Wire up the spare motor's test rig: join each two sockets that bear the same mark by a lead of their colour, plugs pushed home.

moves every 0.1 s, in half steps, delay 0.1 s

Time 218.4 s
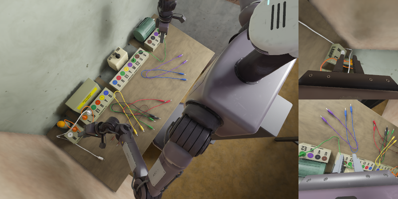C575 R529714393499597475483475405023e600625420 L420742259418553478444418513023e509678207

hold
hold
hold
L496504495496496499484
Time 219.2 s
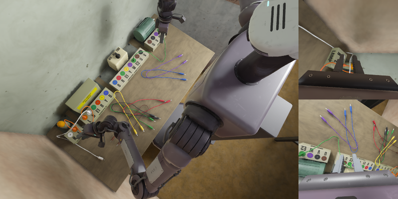C575 R530714393499597475483475405023e600625420 L417743256422552464441421514017e504682216

L465524453488456489515
L475526451504454488500
L487526455520454487505
L505526461531456486500
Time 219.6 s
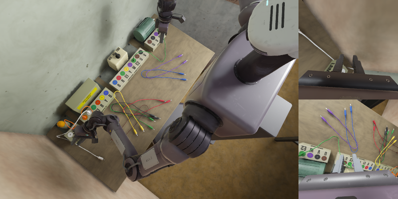C575 R529714393499597475483475405023e600625420 L410749246443557441432427495029e501687229

L517522468538460484500
L526520472543464480500
L529516479545466481500
L532514481545466481500
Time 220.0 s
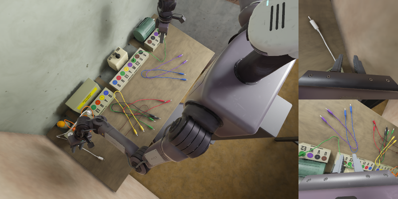C575 R530714393499597475483475405023e600625420 L414753240470580448430445454029e509694236

L535512484544464478500
L537510485541464476500
L538510486539464472500
L540510488536464470500
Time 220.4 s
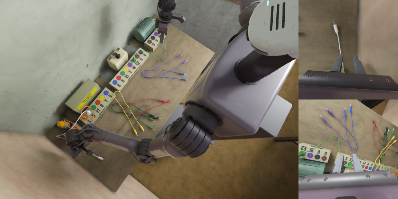C575 R530714393499597475483475405023e600625420 L422756237497596473441477423029e509696245

L540512488530464467500
L537520485513470467500
L531528483494480468500
L522528484488488476500
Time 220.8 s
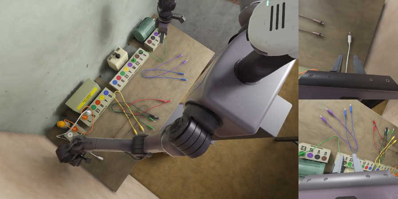C575 R529714393499597475483475405023e600625420 L430760234526596492459503409029e500692246

L514522488487494485500
L509512494
hold
hold
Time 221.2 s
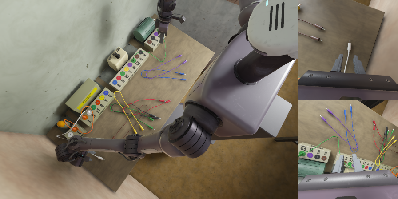C575 R529714393499597475483475405023e600625420 L432763232536592486463500407029e497690246

L501502498
hold
L501502498
L508508496
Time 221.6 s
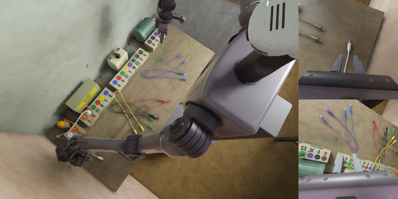C575 R529714393499597475483475405023e600625420 L432764232535593486463500407029e497690246

L519516492
L530528487
L535540484
L533546487
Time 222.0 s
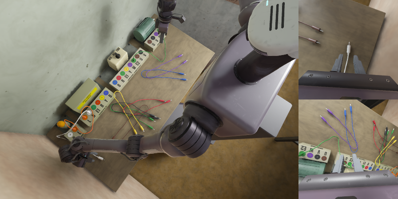C575 R529714393499597475483475405023e600625420 L437768230535593486463500407029e501692246

L526546489
L515538494
L507526498
L503514500
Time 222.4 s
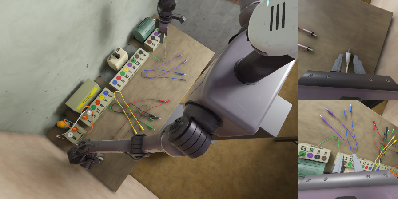C575 R529714393499597475483475405023e600625420 L441777228535593486463500407029e502692247

hold
L501500498
L501500498500500500470
hold
hold
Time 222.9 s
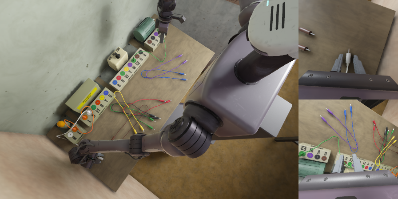C575 R529714393499597475483475405023e600625420 L441778228535592486463500407029e502692248

hold
hold
hold
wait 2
L500484500
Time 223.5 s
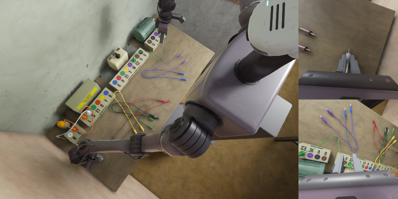C575 R529714393499597475483475405023e600625420 L441778228535592486463500407011e502692248

L499464502502500504500
L497442508509498512500
L497426518520498520500
L497428528531494529500
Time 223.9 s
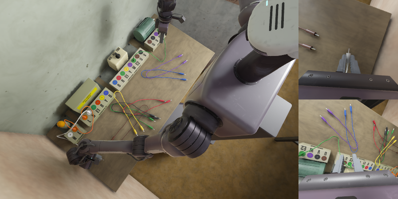C575 R529714393499597475483475405023e600625420 L440768229529595491464502407011e510696245

L499440534540492533500
L491462531541502539500
L481480525537514544500
L472500517526526545500
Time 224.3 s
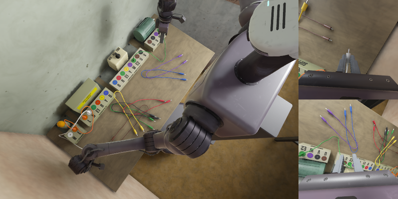C575 R530714393499597475483475405023e600625420 L438756236502598520460519410011e518699261

L464510510516532548500
L460512510512532550500
L456508512508528552500
L449492521512514554500
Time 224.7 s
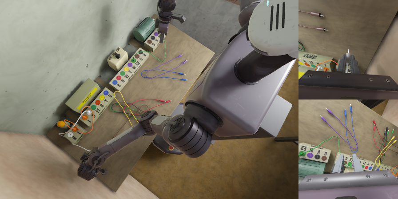C575 R529714393499597475483475405023e600625420 L429757239473589536435511425011e509692279

L443474532521498551500e416422564
L441458541528484542500
L441452548536478535500
L433468555535484534500
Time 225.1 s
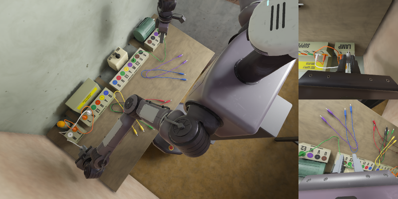C575 R529714393499597475483475405023e600625420 L416750247442567547437499423011e491674290

L423490562529492535500
L425516559521498529500
L436536547513500520500
L461542528506500512500
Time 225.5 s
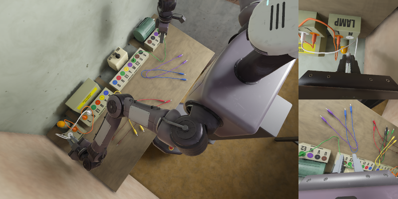C575 R529714393499597475483475405023e600625420 L399750260427541554441501420011e481668281

L483536512
L498524503
hold
hold
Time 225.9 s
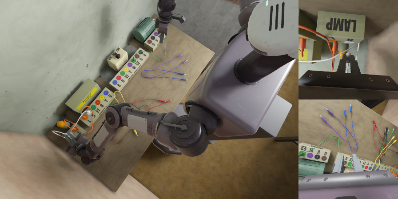C575 R530714393499597475483475405023e600625420 L395756263425537555441500420011e481671277

hold
hold
hold
L504502498
L504504498
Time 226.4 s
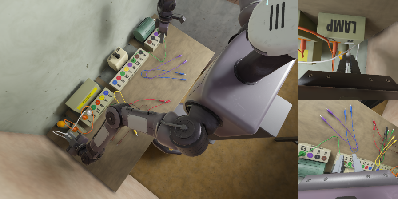C575 R529714393499597475483475405023e600625420 L395756263425538555441500420011e481671277

hold
hold
hold
L501506498500500497500
L501512498498500496500
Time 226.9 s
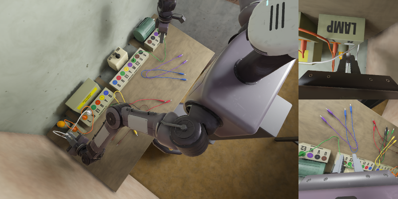C575 R529714393499597475483475405023e600625420 L395757263426538555441500420011e481671276

L503514500497500498500
L500514500
L500514500
L502514497
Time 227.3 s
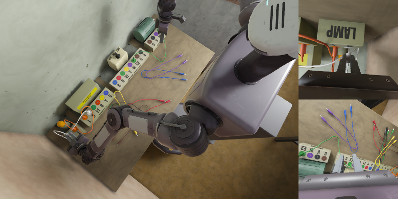C575 R529714393499597475483475405023e600625420 L395760263426540554441500420011e482673275

L504514498e497502488
L504518498
L504520498
L505522496
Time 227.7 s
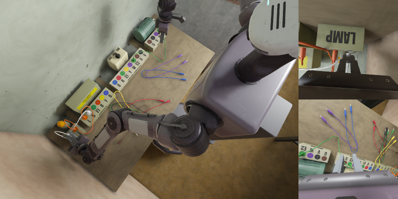C575 R530714393499597475483475405023e600625420 L395762263426539555440499420011e482674272

L505526496
L506528495
L506524495
L506520495
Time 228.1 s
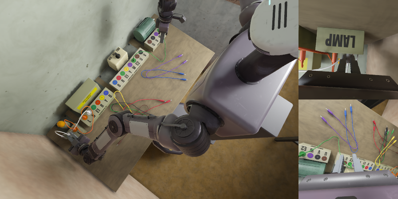C575 R530714393499597475483475405023e600625420 L395763263425537555440499420011e483675269

L505514496
L502506497
L502500497
L502498497
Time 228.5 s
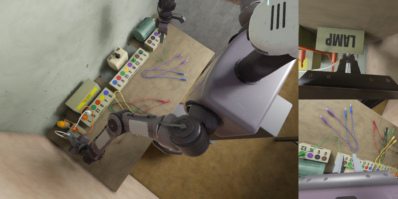C575 R529714393499597475483475405023e600625420 L395763263426540555440500420011e482675271

hold
hold
L504498498500500500513
hold
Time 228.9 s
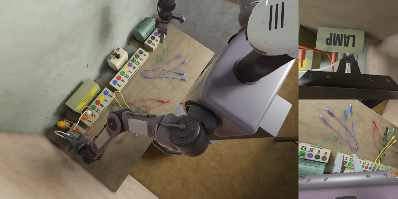C575 R529714393499597475483475405023e600625420 L395763263426540554441500420011e482674272

hold
hold
L502500501
hold
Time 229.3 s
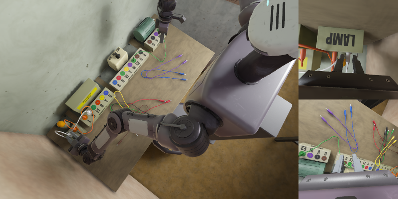C575 R530714393499597475483475405023e600625420 L395763263426540554441500420024e482674272

L507496498
L520488490
L540476488498500496500
L562464492494500491500
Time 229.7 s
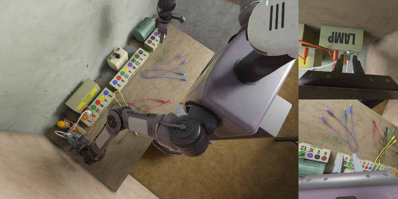C575 R529714393499597475483475405023e600625420 L400760261427542554441500419024e482672277

L562454515486498489500
L542446544473494489500
L522450547476492479500e555456610
L513468523490488460500e563500566
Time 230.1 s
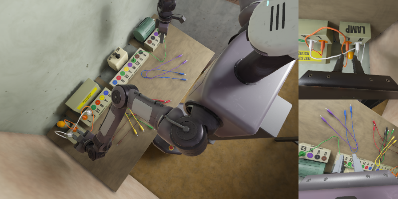C575 R530714393499597475483475405023e600625420 L409749268431558544444495418024e490662300

L512490494502486448500e553546516
L517504478511486446500
L526508469514486445500
L538508466511486443500
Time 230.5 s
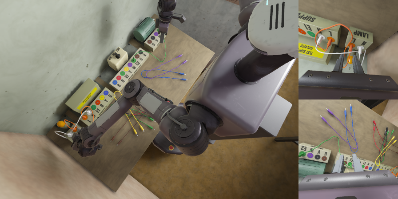C575 R530714393499597475483475405023e600625420 L413748264454579541456520412024e498675297

L561506473504492448500
L584502486498500460500
L598498500492508471506
L610492514489516484500e620570425
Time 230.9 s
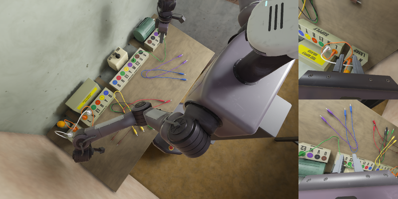C575 R529714393499597475483475405023e600625420 L430748261481590538467531411024e511694277

L618490527486524495500e640550448
L616486536485530503500e636528460
L612484538487532507500e622514455
L610484537486532509500e611504441
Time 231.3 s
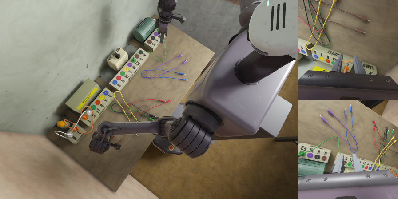C575 R530714393499597475483475405023e600625420 L455745268488594531449520416030e541701266

L607486534485532506500e600494425
L609488533484530498500e596484417
L605490530484526491500e573476397
L597496524485520481500
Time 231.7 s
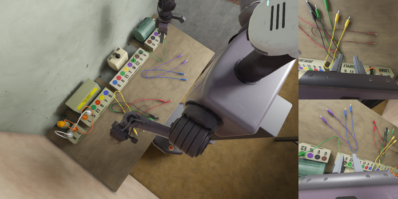C575 R530714393499597475483475405023e600625420 L479742276494598520432511427030e561698247

L583502516487512475500
L561504506490508477500
L536502502494504485500
L514500501498502493500
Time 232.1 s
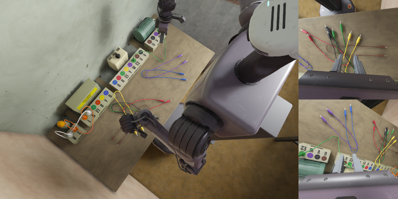C575 R529714393499597475483475405023e600625420 L494743278511599512430516430030e558695229

hold
hold
hold
hold
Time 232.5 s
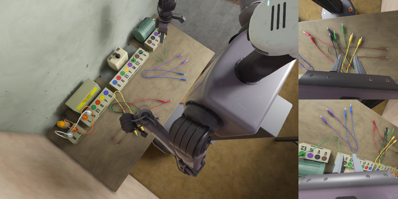C575 R530714393499597475483475405023e600625420 L494742279512599511430517431030e557695229

hold
L498502499
L497502500
hold
hold
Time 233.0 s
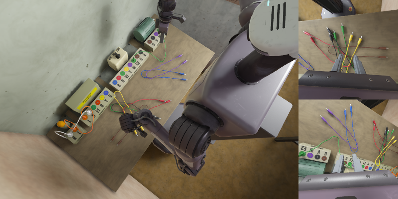C575 R530714393499597475483475405023e600625420 L494742279512599511430517431030e557695230

R500506493500492503500 L489496494504504505500
R497514490500482507500 L474492488503510512500
R492528497496470512500 L456488479500518520500
R488540506493460515500 L439482471495524526500
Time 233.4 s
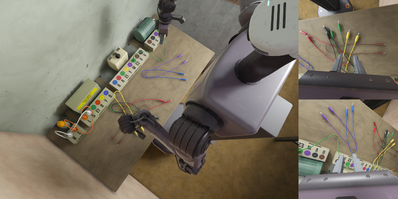C575 R529717392497596473497473404023e599626420 L488740276504599512423511437030e558696231

R485552519487454520500 L420478464489526527500e462504484
R485560529483452525500 L404476454486526525500e447508490
R491560526485450529500 L398474455501524516500
R496554515490450533500 L402474460519522505500
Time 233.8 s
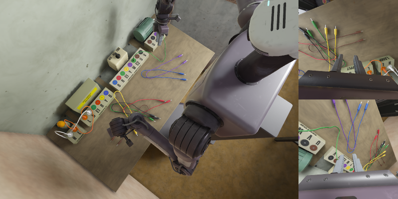C575 R525729397492592461537467413023e597631420 L467735267489599508412494453030e550698234

R504548501493450535500 L414478464517522508500
R510544487496450538500 L425480466506520515500
R515540477500452540500e519510502 L443486472502516514500
R519536469502454540500 L465492480502512511500
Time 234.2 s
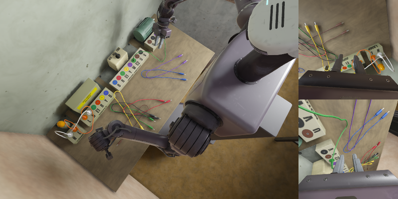C575 R527739396484587453574480436023e600635420 L450730260484597518406491466030e540702250

R519532462507454540500 L483496489
R522532459508456542503
R521530456510456540500 L501502498499500502500
R522530451512456540500 L501502498
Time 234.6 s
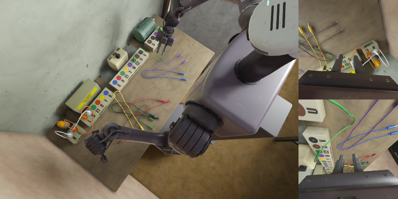C575 R531746387474583451594509466023e606638420 L448729259482597519406488469030e539702252

R520526447514456541500
R520526445517456541500e524520495
R515524444521458539500
R513522440522458537500
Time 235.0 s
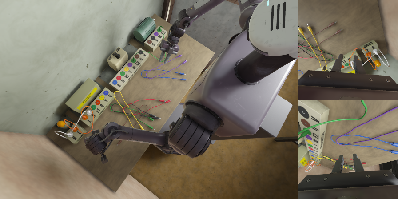C575 R535752375466580451592540502027e610641419 L448729259482597518406488469030e539702252

R509520436526458535500
R504520432529458532503e494524495
R496518429532458527500e482528494
R489514426533458523500e470532493
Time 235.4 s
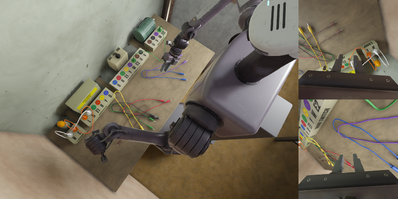C575 R536756360462582457573555540027e608646418 L448729259482597518406488469030e539702252

R481510420537458518500e452534491
R474508419539460512500e429532488
R468504420540460508500e400528479
R462502421540462503500
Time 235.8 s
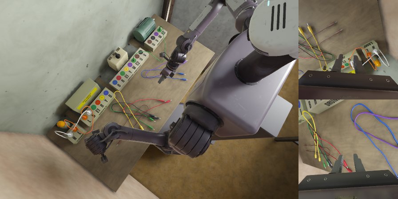C575 R530758343465588469549545574030e592654414 L448729259482597518406488469030e538702252

R459502421540462498500
R455500423539462495500
R457504424538460496500
R462508428535458497500
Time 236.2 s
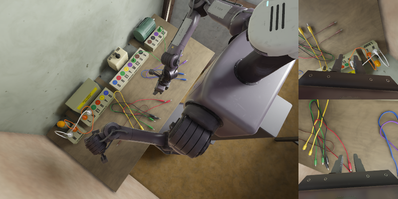C575 R520758325473596488523518595030e563659399 L448729259482597518406488469030e539702252

R475518443528458499500
R489524459522458501500
R497526475513466503500
R499520484506478502500
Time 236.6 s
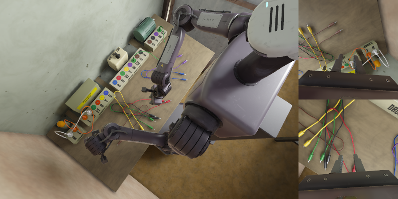C575 R516762315475597497493501600030e550661384 L448729259482597518406488469030e539702252

R502512494503490502500
hold
R503502500500500500500
hold
hold
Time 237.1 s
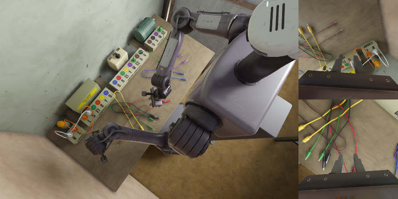C575 R516764314474597497489500599030e549661382 L448729259482597518406488469030e539702252

hold
R503502502 L504500501
L506500502
R503500502
hold
R502502501
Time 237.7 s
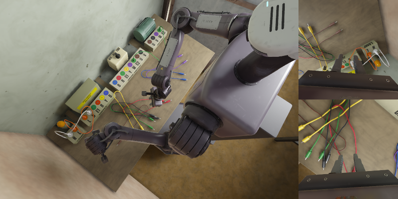C575 R516764315474597497489500599030e549661383 L448729259482597518406488469030e539702252

hold
R498506499500500500490
R491512496
R479522491
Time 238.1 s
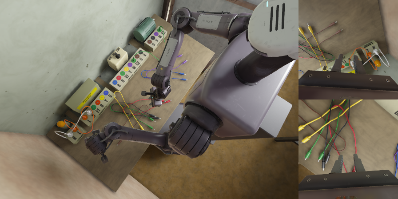C575 R515765315474597497489500599030e549662382 L448729259482597518406488469030e539702252

R470534490
R467542490
R472548491
R480542493
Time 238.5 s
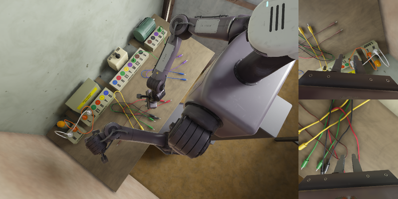C575 R508774312475597498489500599020e547666375 L448729259482597518406488469030e539702252

R492532497
R498520499
hold
hold
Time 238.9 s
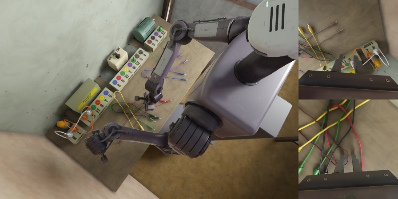C575 R506778312474597497489500599019e547668372 L448729259482597518406488469030e539702252

R503502502500500500480
hold
hold
hold
hold
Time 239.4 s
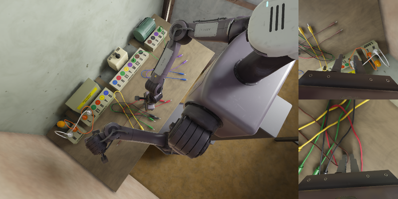C575 R506778312475597497489500599003e547668372 L448729259482597518406488469030e539702252

hold
hold
hold
R500486500
R498468499
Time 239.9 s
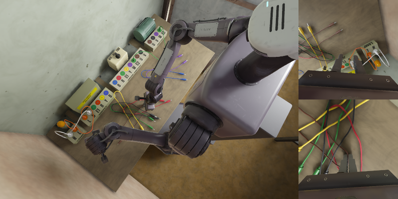C575 R506778312475597497489500599003e547667373 L448729259482597518406488469030e539702252

R498446496499500502500e489470517
R496430492498500503500
R488420489497496510500
R485418486494494518500
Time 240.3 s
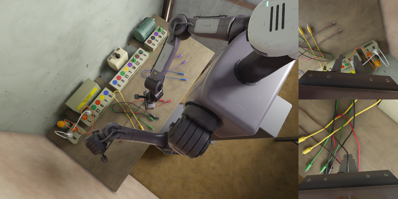C575 R505764310472596496488501599003e545660377 L448729259482597518406488469030e539702252

R484418485490494523500
R484418485487494523500
R484418485487492520500
R485418486488490519500
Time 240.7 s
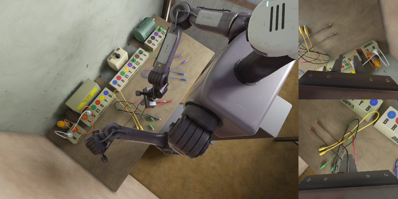C575 R501746307458590487483506598003e546651386 L448729259482597518406488469030e539702252

R490416487488488516500
R491416488487486513500
R494416491487486510500e516452535
R496416492487486507500e517450531
